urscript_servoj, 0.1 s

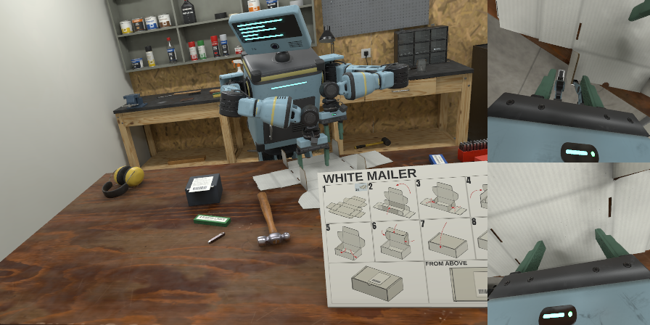R joints 116 14 -106 86 -83 76 -110, 502 -31 31, -2 0 -100, 0 -100 0, 96. L joints 110 36 -91 131 -99 90 -85, 368 116 77, 14 0 -99, 1 -100 0, 48. Torso joints 452. Base. Camera 1824 -467 633, -92 11 -37, 18 97 -15
servoj([2.0246, 0.2400, -1.8440, 1.4957, -1.4467, 1.3299, -1.9156]) # right
rq_move(32) # right
servoj([1.9239, 0.6345, -1.5802, 2.2863, -1.7285, 1.5754, -1.4775]) # left
rq_move(143) # left
set_torso([0.452])
set_base([0.000, 0.000, 0.0000])

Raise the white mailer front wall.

servoj([1.9928, 0.2347, -1.8591, 1.4854, -1.4751, 1.3017, -1.9140]) # right
servoj([1.8777, 0.6363, -1.6168, 2.2856, -1.8018, 1.5501, -1.4738]) # left
set_base([0.000, 0.000, -0.0004])
